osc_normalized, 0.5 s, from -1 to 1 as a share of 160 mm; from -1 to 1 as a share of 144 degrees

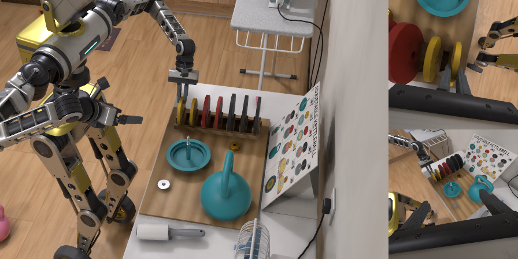R 352 -211 1185, 28 75 -60, 96 -24 13, 110. L 311 264 852, 9 -38 -92, -98 -22 -1, 12. Base. Camera 998 -1165 2204, -29 66 -69, 91 41 0

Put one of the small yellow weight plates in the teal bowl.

[0.000, 0.000, 0.000, 0.000, 0.000, 0.000, -1.00, 0.055, -0.061, 0.545, 0.003, -0.025, -0.004, 1.00, 0.000, 0.000, 0.000]
